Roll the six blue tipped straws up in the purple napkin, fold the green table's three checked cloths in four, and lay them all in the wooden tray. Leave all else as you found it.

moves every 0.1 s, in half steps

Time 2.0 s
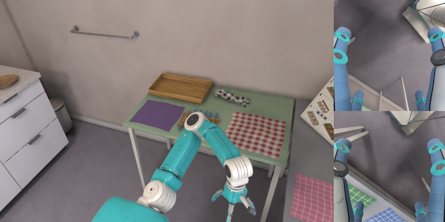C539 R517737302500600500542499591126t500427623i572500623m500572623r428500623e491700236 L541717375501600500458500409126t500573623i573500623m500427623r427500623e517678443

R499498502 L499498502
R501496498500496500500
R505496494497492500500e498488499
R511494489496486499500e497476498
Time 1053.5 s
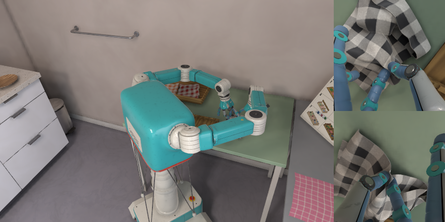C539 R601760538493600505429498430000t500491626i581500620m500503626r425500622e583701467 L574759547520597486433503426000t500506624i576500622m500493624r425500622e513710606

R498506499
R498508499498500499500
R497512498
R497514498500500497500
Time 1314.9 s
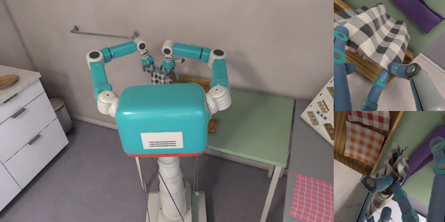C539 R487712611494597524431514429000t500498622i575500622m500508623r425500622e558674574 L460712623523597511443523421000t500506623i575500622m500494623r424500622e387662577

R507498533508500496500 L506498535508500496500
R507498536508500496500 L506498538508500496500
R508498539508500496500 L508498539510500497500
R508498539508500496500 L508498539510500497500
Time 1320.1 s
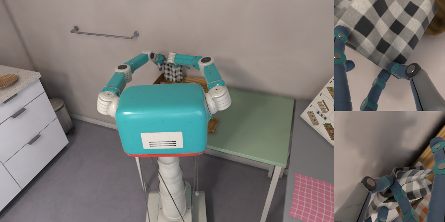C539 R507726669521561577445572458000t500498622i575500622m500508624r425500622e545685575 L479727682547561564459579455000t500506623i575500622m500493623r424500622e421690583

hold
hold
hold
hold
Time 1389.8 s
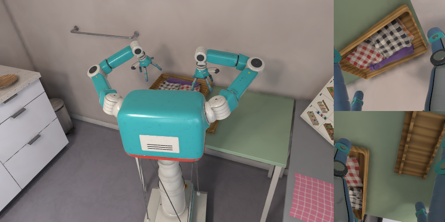C539 R536715574503599510413507451126t500427623i592500612m500573623r408500612e602677547 L457712628526591531406517529126t500573623i595500610m500427623r405500609e379691591

L500498497
hold
hold
hold
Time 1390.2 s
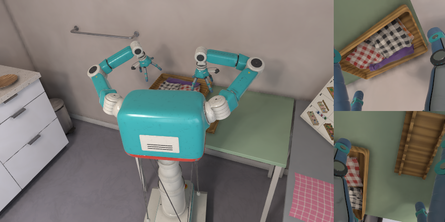C539 R536715574503599510413508451126t500427623i592500612m500573623r408500612e602677547 L456712628526591531406517529126t500573623i595500610m500427623r405500609e379691591

hold
hold
hold
hold
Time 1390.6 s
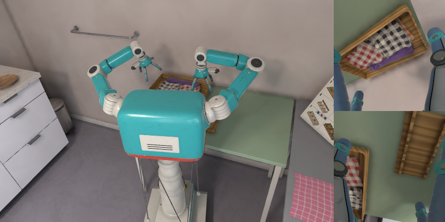C539 R536715574503599510413508451126t500427623i592500612m500573623r408500612e602677547 L456712628526591531406517529126t500573623i595500610m500427623r405500609e379691591

done
